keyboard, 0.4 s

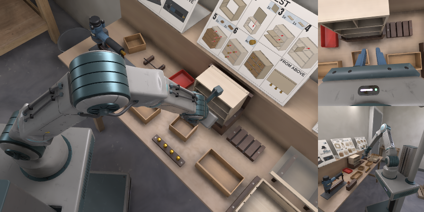R 200 858 469, 36 87 34, 69 0 -72, 27. Base. Camera 1030, 3 86 51, 100 -4 0

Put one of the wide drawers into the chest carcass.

> a1 f63 s80 x2
